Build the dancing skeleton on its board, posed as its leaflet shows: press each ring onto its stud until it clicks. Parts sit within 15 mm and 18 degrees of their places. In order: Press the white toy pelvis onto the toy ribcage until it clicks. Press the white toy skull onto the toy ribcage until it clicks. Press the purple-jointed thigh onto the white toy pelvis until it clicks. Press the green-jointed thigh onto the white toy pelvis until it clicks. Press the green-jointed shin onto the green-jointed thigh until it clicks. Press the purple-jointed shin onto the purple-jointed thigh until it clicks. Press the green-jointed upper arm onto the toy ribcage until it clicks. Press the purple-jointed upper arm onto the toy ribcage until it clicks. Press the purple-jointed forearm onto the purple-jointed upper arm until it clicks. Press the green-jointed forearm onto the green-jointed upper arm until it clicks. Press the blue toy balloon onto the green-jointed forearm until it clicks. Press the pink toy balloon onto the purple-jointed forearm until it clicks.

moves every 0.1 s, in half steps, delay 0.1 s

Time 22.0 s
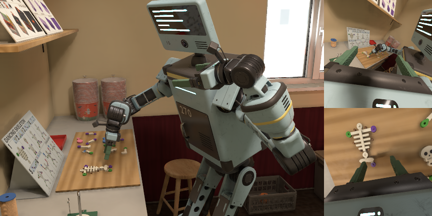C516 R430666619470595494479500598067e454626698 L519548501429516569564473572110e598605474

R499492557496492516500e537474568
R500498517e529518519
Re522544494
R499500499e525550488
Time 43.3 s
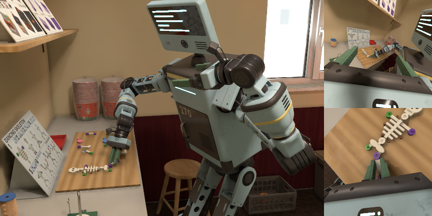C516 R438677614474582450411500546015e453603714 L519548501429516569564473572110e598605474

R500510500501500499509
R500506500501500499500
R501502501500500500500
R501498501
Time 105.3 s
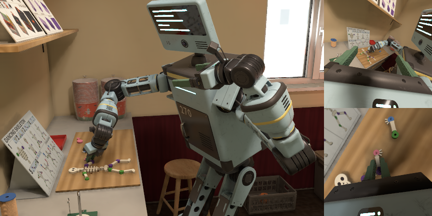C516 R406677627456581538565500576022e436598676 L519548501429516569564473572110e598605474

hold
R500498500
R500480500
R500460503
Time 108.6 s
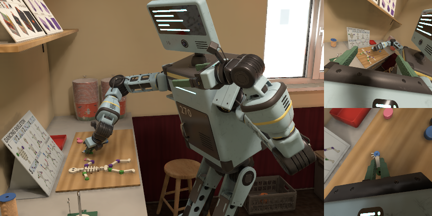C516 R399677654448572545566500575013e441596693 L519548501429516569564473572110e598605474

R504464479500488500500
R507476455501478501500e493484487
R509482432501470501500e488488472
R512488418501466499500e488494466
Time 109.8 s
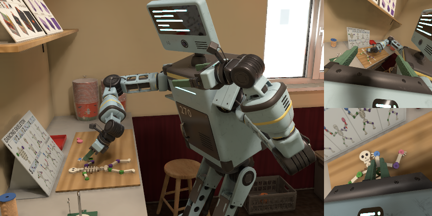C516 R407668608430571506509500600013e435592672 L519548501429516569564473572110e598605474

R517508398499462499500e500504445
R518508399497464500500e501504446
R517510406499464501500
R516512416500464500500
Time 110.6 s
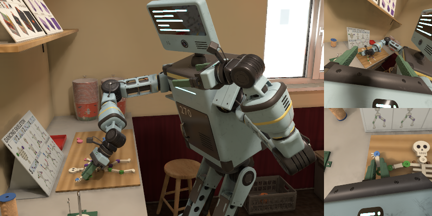C516 R413672570436571471458499591013e436595652 L519548501429516569564473572110e598605474

R500500500499500499500
hold
hold
R485500524
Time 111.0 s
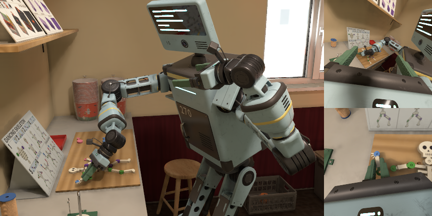C516 R414673569437571469456500590013e436595651 L519548501429516569564473572110e598605474

R472502545
R470506543
R481510529
R490510513501500501500
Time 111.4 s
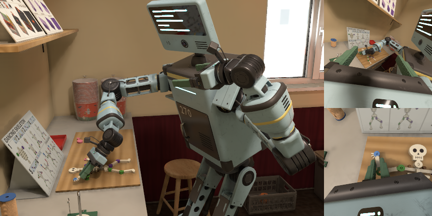C516 R409674575437571469456500590013e435594658 L519548501429516569564473572110e598605474

R497510503e501500496
R500512500e501500493
R501512499
R501514501
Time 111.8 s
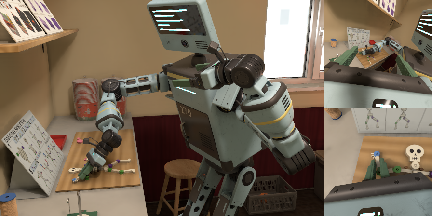C516 R408676577437571469456500590013e435595659 L519548501429516569564473572110e598605474

R497512500
hold
R497510500500500500509
R499508501501500499500
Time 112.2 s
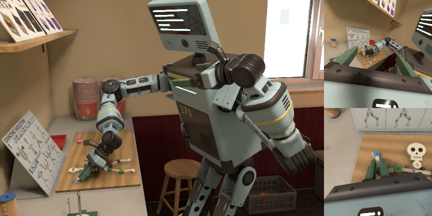C516 R408677577437571469456500590013e435596658 L519548501429516569564473572110e598605474

R500504500501500496500
R500500500
R500498500
hold
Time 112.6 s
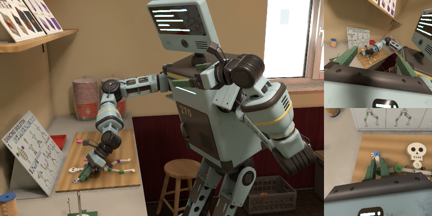C516 R408677577438572469456500590014e435596658 L519548501429516569564473572110e598605474

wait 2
R500500500
R500502500500500500515
R500502500500500500512
hold
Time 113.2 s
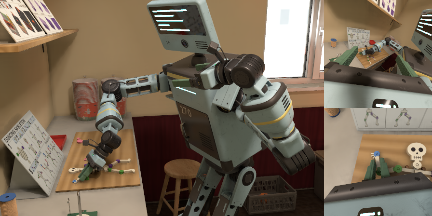C516 R408677577438572469456500590020e435596659 L519548501429516569564473572110e598605474

hold
R500496500
R501476501
R502458504500500500508
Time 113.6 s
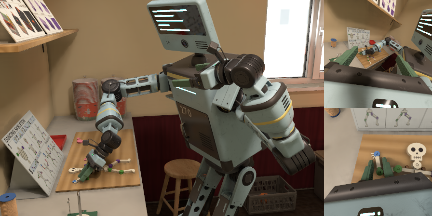C516 R408677577438572469456500590025e435596659 L519548501429516569564473572110e598605474

R502458521500494500500
R501468542500488500515e497466555
R503478566500484500500e501470578
R506484580500482500508e510484603
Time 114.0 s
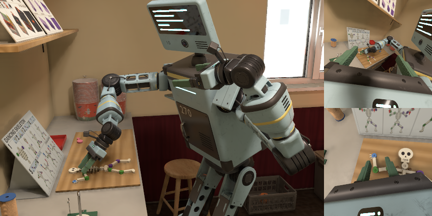C516 R408668583440572466450500587040e434589666 L519548501429516569564473572110e598605474

R510488592500480500500e522502622
R507486597500480500508e538512635
R509492602500480500500e552516634
R506490602500482500500e562508627
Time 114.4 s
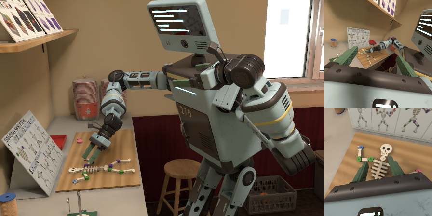C516 R410665604446572457438500579056e439589692 L519548501429516569564473572110e598605474

R506494602500482500500e570506615
R507496600500480500500e577498605
R507494600500480500500e582496594
R508498599500482500500
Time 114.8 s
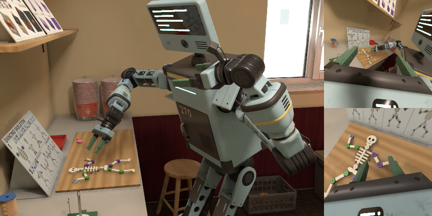C516 R411664626452572450427500569056e454589718 L519548501429516569564473572110e598605474

R507502589500484500500
R504500578500484500500
R505502571500486500500
R505502568500488500500
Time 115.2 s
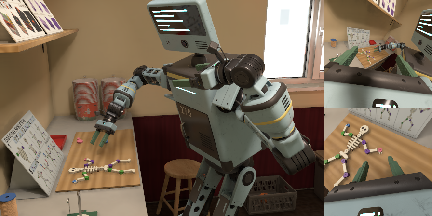C516 R413664645459572444420500559056e471588733 L519548501429516569564473572110e598605474

R505502565501488501500
R503504564501486501500
R503506566500486500500
R505504568500486500500
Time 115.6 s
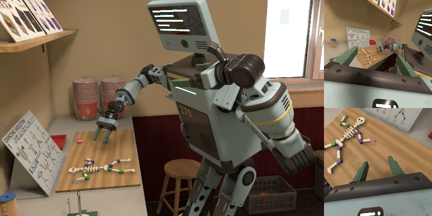C516 R414664659464572441414500551056e481588739 L519548501429516569564473572110e598605474

R508506573500486500500
R508508585500484500500
R508510593500482500500
R508512590500480500500e531520510
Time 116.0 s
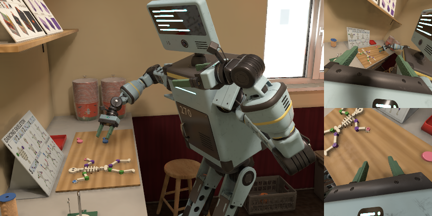C516 R415666677471572437409500542056e490588742 L519548501429516569564473572110e598605474

R508516582500480500500
R506520569500482500500
R504522551503486500500
R502514527503492500500
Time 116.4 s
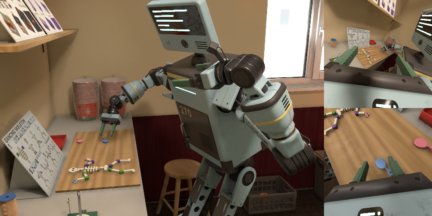C516 R417669694480572433404500529056e494592744 L519548501429516569564473572110e598605474

hold
R500500500500500500500
hold
hold
R494512483e479490496
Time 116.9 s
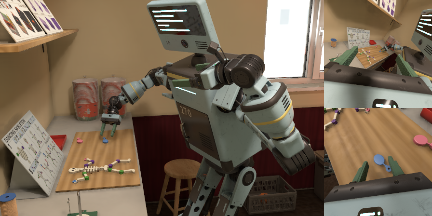C516 R417670696481572433404500527056e493592743 L519548501429516569564473572110e598605474

R488522469499500499500e459486488
R491526475e463490487
R497526489e473496491
R500518497
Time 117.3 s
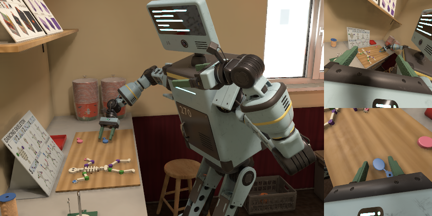C516 R415675691482572433404501527056e487590741 L519548501429516569564473572110e598605474

R500512500
hold
hold
hold
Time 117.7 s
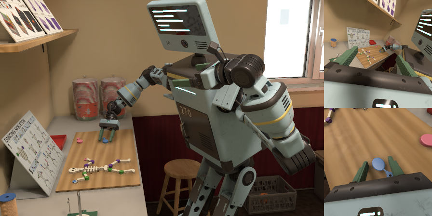C516 R415677691482572433404501527056e485590740 L519548501429516569564473572110e598605474

R500500500500500500460
R500500500500500500460
R500500500500500500460
R500500500500500500461
hold
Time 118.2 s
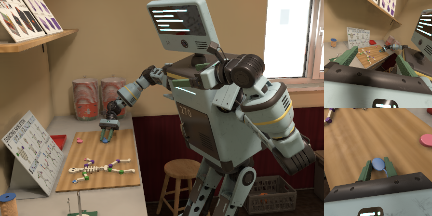C516 R415677691482572433404501527036e485590740 L519548501429516569564473572110e598605474

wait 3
R500480500
R500464497500502500500e517486508 Le500500500
R497466480500512500500
R492478459500522500500
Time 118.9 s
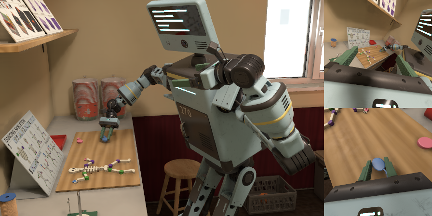C516 R415673691481572433404500527035e487589741 L519548501429516569564473572110e598605474

R484486438500530500500
R484490427500534500500
R487492438499526501500
R492494454499518501500
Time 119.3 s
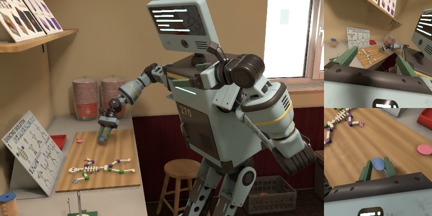C516 R412670678468572439412501547035e487586741 L519548501429516569564473572110e598605474

R493496463500514500500
R492496465500514500500
R492496465499514499500
R493498463499512499500
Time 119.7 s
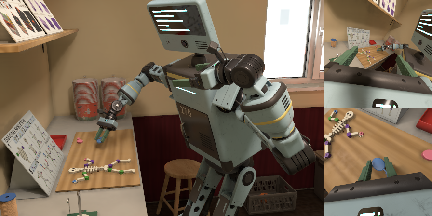C516 R411669669460572443418500557035e483585740 L519548501429516569564473572110e598605474

R495498465500512500500
R495498468500512500500
R495498468500512500500
R493500469500514500500
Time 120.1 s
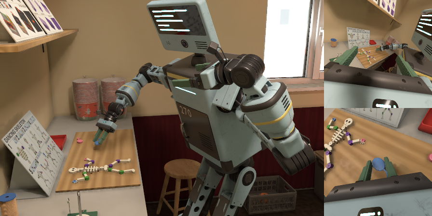C516 R409668662456572446423501564035e479586738 L519548501429516569564473572110e598605474

R493500469500514500500
R492498459500516500500
R487498444500522500500
R484498433500526500500
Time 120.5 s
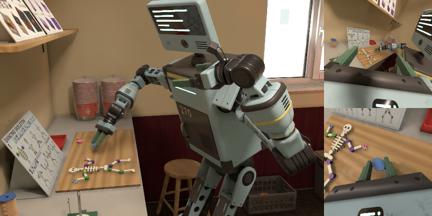C516 R408668654450572452431501572035e474588735 L519548501429516569564473572110e598605474

R484498418499530501500e432528444
R483498410499536501500e422530429
R480498404499538501500
R482500403499538499500
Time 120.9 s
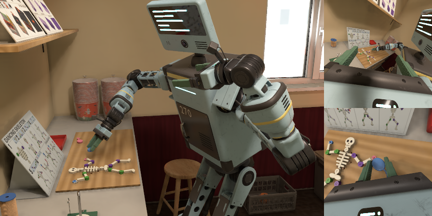C516 R404668637440571464449500586035e460594723 L519548501429516569564473572110e598605474

R482502403500538500500
R482504403500536500500
R483506404500536500500e450532370
R482506406500536500500
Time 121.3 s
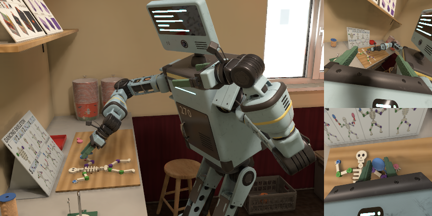C516 R400668616432571481474501597035e444603699 L519548501429516569564473572110e598605474

R480506404500538500500
R483510404500538500500
R485506408501536501500
R486508415500534500500
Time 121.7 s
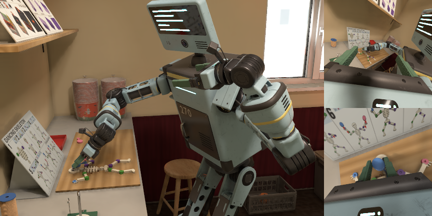C516 R396669595430571501503501600035e438610669 L519548501429516569564473572110e598605474

R488512431500532500500e515504382
R491516448500528500500e517492398
R493508469499518501500e512492437
R498504487
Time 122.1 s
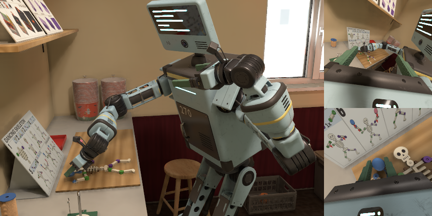C516 R394672579432571519527501596035e442612643 L519548501429516569564473572110e598605474

hold
hold
R491500483
R482500467
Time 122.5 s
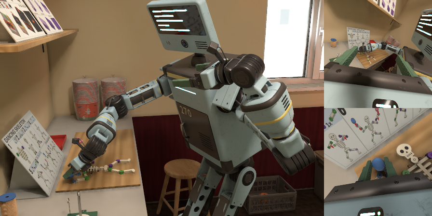C516 R394673578433571520530501595035e442611640 L519548501429516569564473572110e598605474

R483504465
R488508478500498503500e511496471
R494510489e504492484
R497508497e501494493
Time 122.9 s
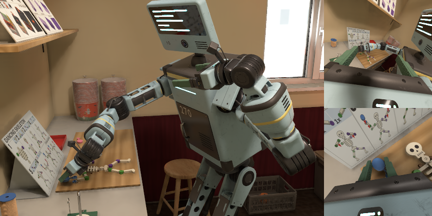C516 R390674571432571520529501596035e445611632 L519548501429516569564473572110e598605474

R500512500e501500496
R500512500
R499516501
R499516501
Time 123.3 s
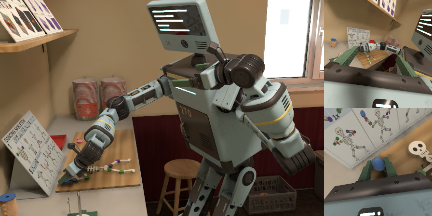C516 R390676571432570520529501596035e446611631 L519548501429516569564473572110e598605474

R499514501
R499512501499500499500
R499508501
R500502500498500496509
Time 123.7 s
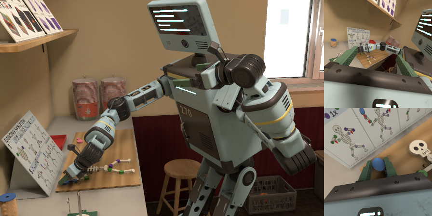C516 R390677571432570520529501596035e446612630 L519548501429516569564473572110e598605474

R501500501
hold
hold
hold
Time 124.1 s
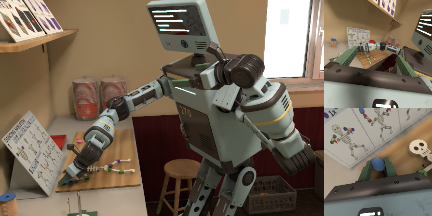C516 R390677571433572520529501596036e446611631 L519548501429516569564473572110e598605474

R500500500
hold
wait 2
R500500500500500500514
R500500500500500500512
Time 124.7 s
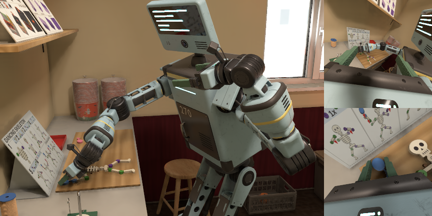C516 R390677571433572520529501596037e446611631 L519548501429516569564473572110e598605474

hold
hold
R500496500
R500478500
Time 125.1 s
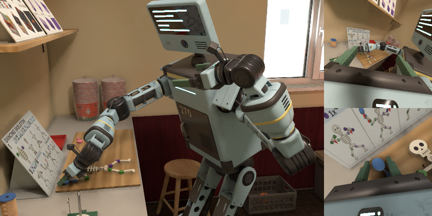C516 R390677571433572520529501596048e446611631 L519548501429516569564473572110e598605474

R500460503500498500500
R498460520500488500500
R496472543500478497504
R492482564500470497500
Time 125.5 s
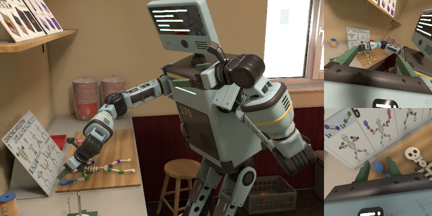C516 R390670574432572516523501597048e442608636 L519548501429516569564473572110e598605474

R489484578500466497505
R491490588500466497500
R491490596500464497500
R491492596501464496500e505468634
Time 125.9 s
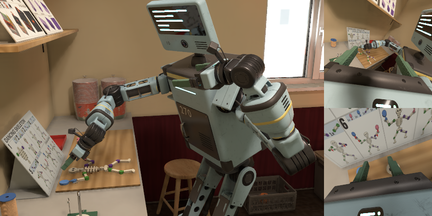C516 R388667592432573498498501600054e436603662 L519548501429516569564473572110e598605474

R490492598501464496500e516466628
R490494598501464496500e528472625
R491496599501464496505e537474618
R491496596500464497500e544474608
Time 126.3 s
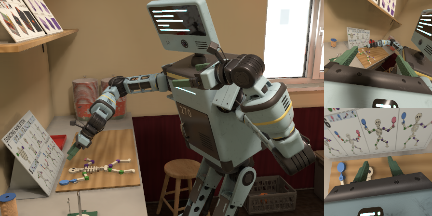C516 R386665613437575481471500596054e439596690 L519548501429516569564473572110e598605474

R490494598500464497497e549472599
R491500596503466497500e548478581
R490498592503466497500e546476568
R494502582503470497500e538476553
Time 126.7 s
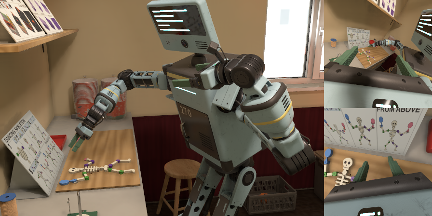C516 R384664634446577466446500584056e450591712 L519548501429516569564473572110e598605474

R493502571501474499500e529482536
R495502564501476499500
R493502562501478499500
R495506564503478500500
